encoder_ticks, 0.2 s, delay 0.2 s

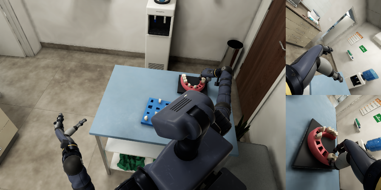R joints 18 49 43 50 59 -75 -85, 445 -736 922, 20 -22 -95, 93 36 11, 10, tips 16 29 124, 16 64 125, 7 45 63, -10 43 56, -22 42 51. L joints 11 18 15 139 40 -66 87, 510 217 1229, 58 -81 -5, -81 -58 5, 96, tips 15 12 123, 21 -106 124, 4 -106 125, -13 -107 122, -28 -104 102. Torso joints 766. Base. Camera -101 321 1997, 50 -43 -75, -64 -77 1
2253,2603,2533,2619,2715,1195,1086,10,16,29,124,16,64,125,7,45,63,-10,43,56,-22,42,51,2177,2254,2213,3634,2499,1297,3033,96,15,12,123,21,-106,124,4,-106,125,-13,-107,122,-28,-104,102,766,0,0,2048

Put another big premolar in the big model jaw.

2255,2604,2533,2616,2715,1196,1084,12,16,27,124,16,66,125,7,45,63,-11,42,56,-21,41,51,2178,2254,2212,3633,2498,1297,3033,96,15,12,123,21,-106,124,4,-106,125,-13,-107,122,-28,-104,102,766,0,0,2048
